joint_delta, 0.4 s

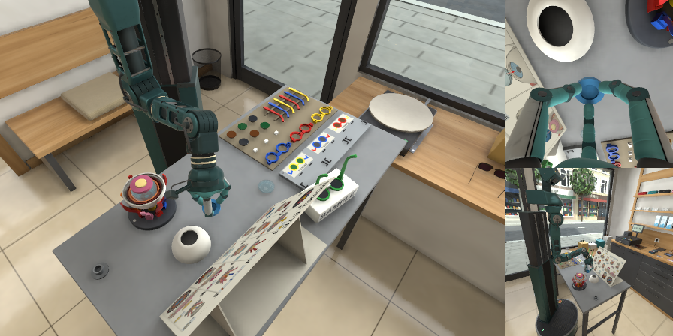R joints -44 -9 114 -26 -75 -139, 325 172 70, -1 0 -100, -100 -4 1, 34, tips 0 -22 152, 23 13 153, -24 14 152. Torso joints 826. Base. Camera 794 261 759, -66 4 -75, 5 100 1

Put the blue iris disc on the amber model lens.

R641599461528445477485t500506497i492495497m508495497 B500500500
